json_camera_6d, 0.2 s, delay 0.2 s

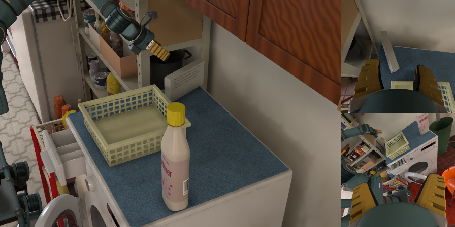R -654 -21 1073, 73 14 67, 31 81 -50, 87. L -34 -220 1576, 69 42 58, 37 48 -79, 65. Camera 941, 0 -82 -57
{"right": {"position": [-0.654, -0.021, 1.073], "rotation": [0.614, -0.570, -0.546, 0.309, 0.810, -0.498], "gripper": 0.087}, "left": {"position": [-0.034, -0.220, 1.576], "rotation": [0.617, -0.767, -0.177, 0.374, 0.483, -0.792], "gripper": 0.065}}

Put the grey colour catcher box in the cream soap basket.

{"right": {"position": [-0.654, -0.021, 1.073], "rotation": [0.615, -0.570, -0.546, 0.309, 0.810, -0.498], "gripper": 0.087}, "left": {"position": [0.008, -0.217, 1.613], "rotation": [0.526, -0.849, -0.040, 0.638, 0.426, -0.642], "gripper": 0.064}}
